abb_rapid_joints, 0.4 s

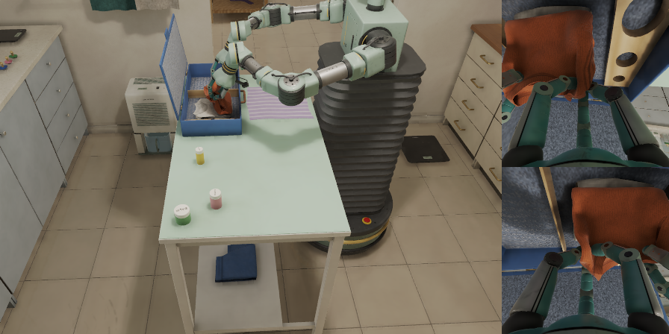R joints 81 17 -79 80 89 -94 27, 658 -39 963, 42 11 -90, 38 88 29, 7, tips 0 -6 147, 15 9 144, -7 7 148. L joints 77 23 -72 81 89 -92 17, 667 88 961, 41 -18 -89, -36 87 -34, 5, tips 0 4 148, 14 -9 144, -6 -8 148. Torso joints 378. Base. Camera 580 1561 1855, -3 -75 -66, -100 5 -1
T_ROB_R: MoveAbsJ [81.3,16.9,-79.4,79.6,89.5,-93.8,26.9], vmax, fine, tool0;
T_ROB_R: g_MoveTo 6.7;
T_ROB_R: Set_thumb [0.0,-6.3,147.0];
T_ROB_R: Set_index [15.3,9.2,143.9];
T_ROB_R: Set_middle [-6.7,7.3,148.0];
T_ROB_L: MoveAbsJ [77.0,23.5,-72.1,81.0,89.4,-92.2,17.5], vmax, fine, tool0;
T_ROB_L: g_MoveTo 4.5;
T_ROB_L: Set_thumb [0.0,3.8,147.6];
T_ROB_L: Set_index [13.7,-9.1,144.4];
T_ROB_L: Set_middle [-6.4,-8.4,147.9];
Set_torso [378.0];
Set_base [0.0,0.0,0.0];

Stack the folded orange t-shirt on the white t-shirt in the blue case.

T_ROB_R: MoveAbsJ [80.1,14.5,-79.5,73.6,86.7,-91.8,23.3], vmax, fine, tool0;
T_ROB_R: g_MoveTo 0.2;
T_ROB_R: Set_thumb [0.0,3.2,142.1];
T_ROB_R: Set_index [13.6,8.1,143.0];
T_ROB_R: Set_middle [6.1,-3.3,139.9];
T_ROB_L: MoveAbsJ [76.0,20.9,-71.8,74.6,87.0,-89.8,13.2], vmax, fine, tool0;
T_ROB_L: g_MoveTo 0.0;
T_ROB_L: Set_thumb [0.0,-6.6,141.9];
T_ROB_L: Set_index [8.9,-5.0,141.7];
T_ROB_L: Set_middle [4.4,2.9,140.4];
Set_base [0.0,-0.1,0.0];
